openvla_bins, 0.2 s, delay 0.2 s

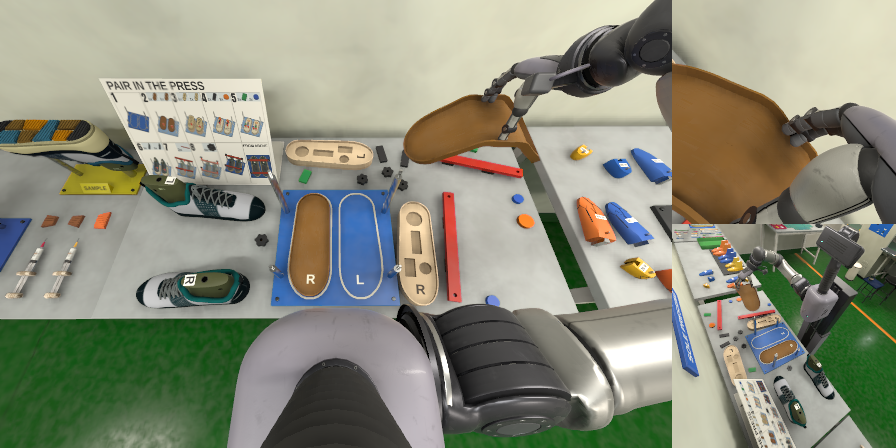R 274 -181 379, -1 39 92, -1 -92 39, 78, tips 14 -3 105, 20 88 104, 6 89 106, -9 33 55. Base. Head 0 66. Camera 1443, 0 -40 -92

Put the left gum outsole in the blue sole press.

128 128 128 128 128 128 255 128 127 127 128 126 129 128 128 128 128 128 128 85 128 128 128 128
